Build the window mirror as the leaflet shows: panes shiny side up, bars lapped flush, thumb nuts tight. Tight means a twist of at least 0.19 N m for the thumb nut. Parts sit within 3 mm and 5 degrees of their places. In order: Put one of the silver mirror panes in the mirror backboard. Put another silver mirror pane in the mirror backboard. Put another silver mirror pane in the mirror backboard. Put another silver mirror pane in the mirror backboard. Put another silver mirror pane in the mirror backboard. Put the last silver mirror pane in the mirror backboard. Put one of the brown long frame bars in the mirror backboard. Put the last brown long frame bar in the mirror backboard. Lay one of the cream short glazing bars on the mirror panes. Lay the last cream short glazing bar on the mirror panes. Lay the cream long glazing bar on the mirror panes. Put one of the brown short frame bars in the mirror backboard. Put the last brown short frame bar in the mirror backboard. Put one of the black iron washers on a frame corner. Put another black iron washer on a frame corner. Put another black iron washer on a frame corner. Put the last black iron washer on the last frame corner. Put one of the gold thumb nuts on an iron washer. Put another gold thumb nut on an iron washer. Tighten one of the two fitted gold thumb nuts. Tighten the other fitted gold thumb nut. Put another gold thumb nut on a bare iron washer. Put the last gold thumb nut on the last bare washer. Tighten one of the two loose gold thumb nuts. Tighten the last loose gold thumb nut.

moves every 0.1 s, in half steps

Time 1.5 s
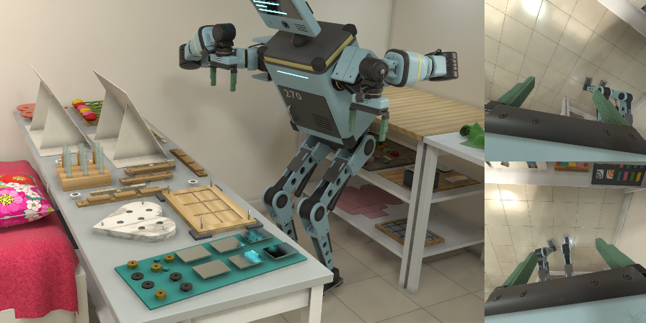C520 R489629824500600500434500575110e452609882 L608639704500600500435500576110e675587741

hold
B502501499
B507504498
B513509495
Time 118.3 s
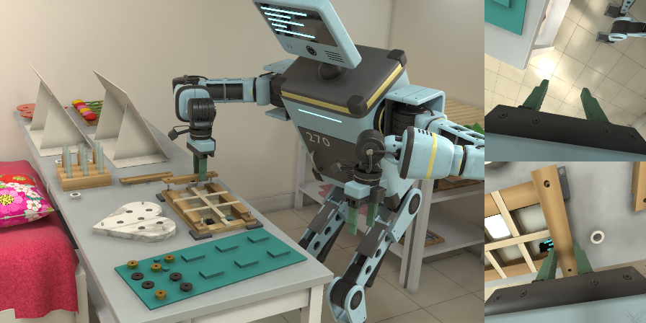C520 R474666673499600500456500590031e458616749 L581662578500600501576499565062e657612567

R498508498
R500510498
R500510500
R500510500
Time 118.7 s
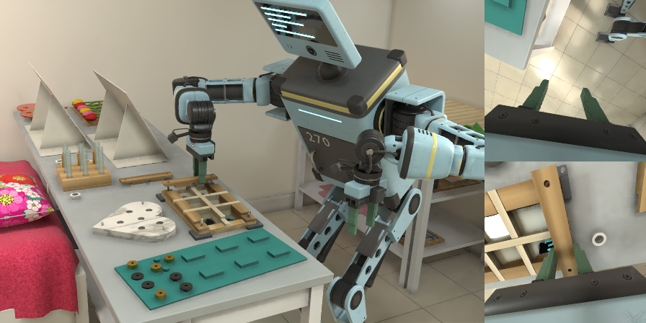C520 R474668673499600500455500589031e458617748 L581662578500600501576499565062e657612567

R500510500
R500512500
R500512500
R500510500
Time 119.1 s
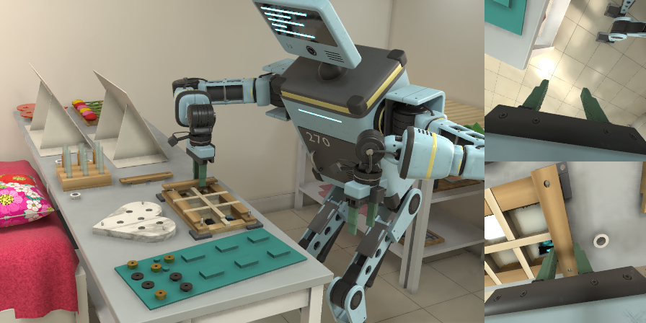C520 R474671673499600500455500589031e459618749 L581662578500600501576499565062e657612567

R500510500
R500510500
R500510500
R500512500
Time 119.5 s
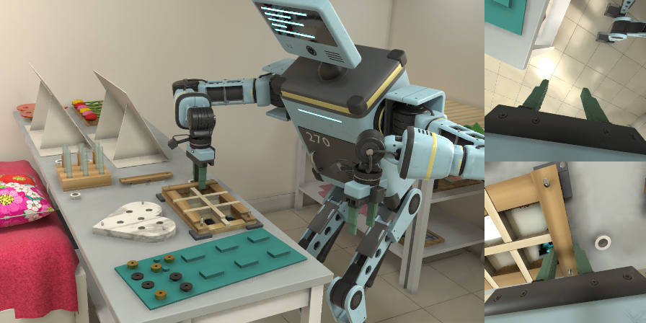C520 R474673673499600500455500590031e459619749 L581662578500600501576499565062e657612567

R500510500
R500506500
R500500500
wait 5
R500500500500500500514
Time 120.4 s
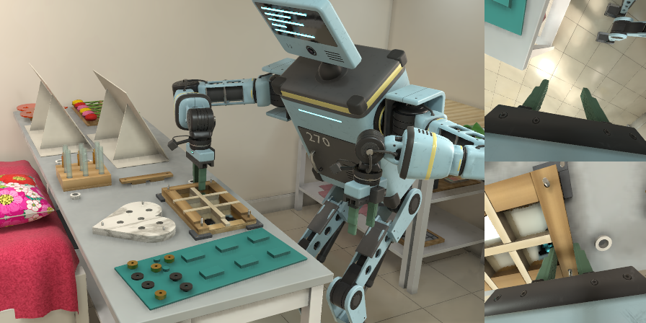C520 R474674673499600500455500590031e459619749 L581662578500600501576499565062e657612567

R500500500498500500509
hold
hold
hold
hold
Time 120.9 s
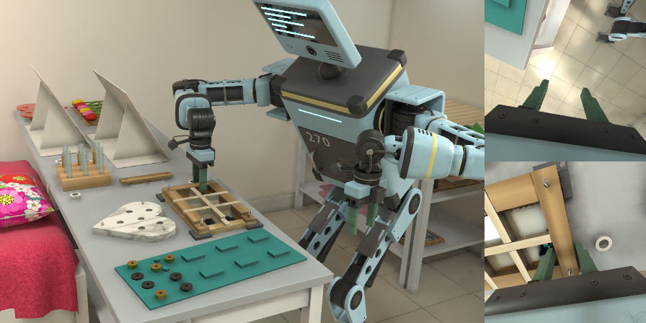C520 R474674673499600499455500590040e459620749 L581662578500600501576499565062e657612567

R500480500
R498460502500500500508
R487448509
R470446521
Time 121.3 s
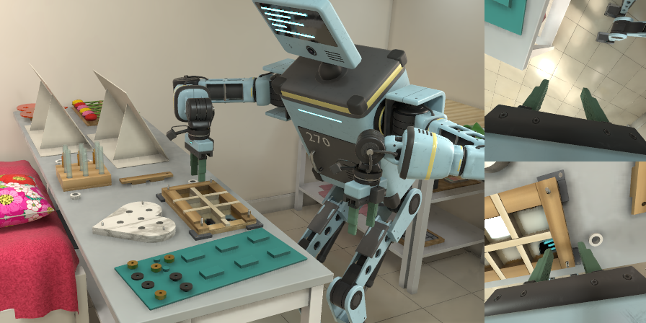C520 R473666674499600499455500589048e459617750 L581662578500600501576499565062e657612567

R438466543502500498500
R410488562
R401500571
R401502571
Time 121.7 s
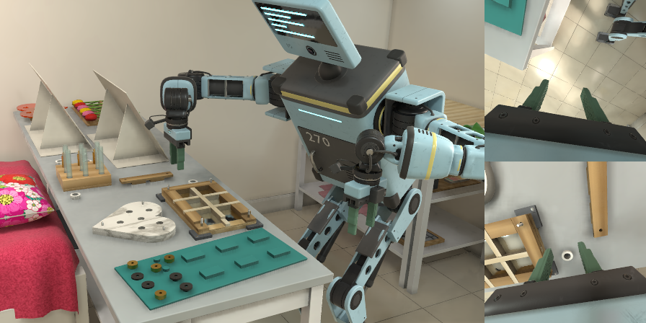C520 R453662688500600499455501589048e461614763 L581662578500600501576500565062e657612567

R408500564500502500500e515488545
R421500555
R440500542
R461500528
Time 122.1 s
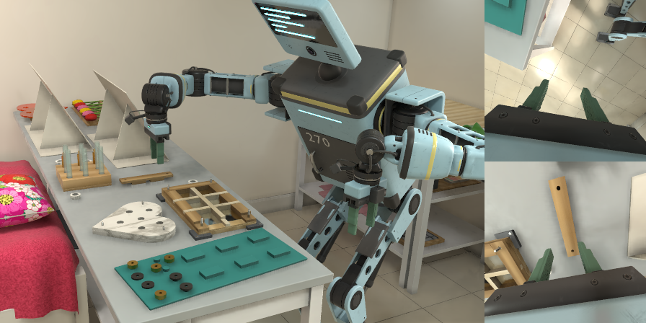C520 R438662698501600499456501590048e464613771 L581662578500600501576500565062e657612567

R479500514
hold
hold
hold
hold
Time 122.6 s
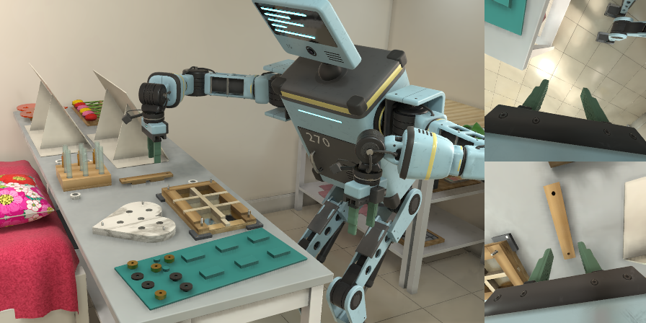C520 R436662700500600499456501590048e465613772 L581662578500600501576499565062e657612567

R502530500502500500500
R502558500
R502562502
R502552502500500502500
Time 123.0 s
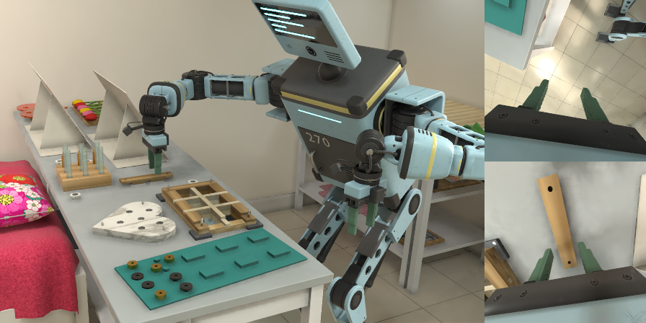C520 R436671700500600500456500590048e465616772 L581662578500600501576499565062e657612567

R502538500
R500524500
R500512500
hold
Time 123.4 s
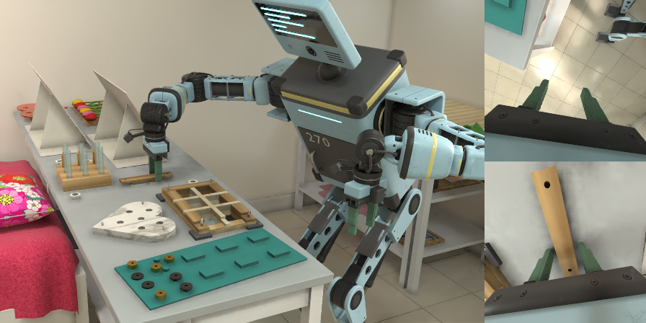C520 R436678700500600500456500590048e465618772 L581662578500600501576499565062e657612567

hold
R500500500500500500460
R500500500500500500460
R500500500500500500460
